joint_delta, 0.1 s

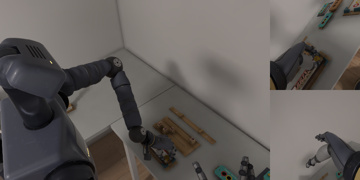R joints -22 35 38 142 -100 32 -117, 418 -277 1305, 50 87 3, 85 -50 20, 96, tips 15 -12 123, 21 106 124, 4 106 125, -13 107 122, -28 104 102. L joints 72 26 -124 109 10 -62 106, 442 55 866, 5 -1 -100, -96 26 -5, 18, tips 16 -29 124, 24 -62 125, 7 -61 126, -10 -41 60, -21 -40 54. Torso joints 831. Camera 145 -516 1878, 24 70 -67, 90 -42 -12

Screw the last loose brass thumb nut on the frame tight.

R499500501501501500499500 L549548457475465766323485t499491497i499504498m499506497r500499498l500500499
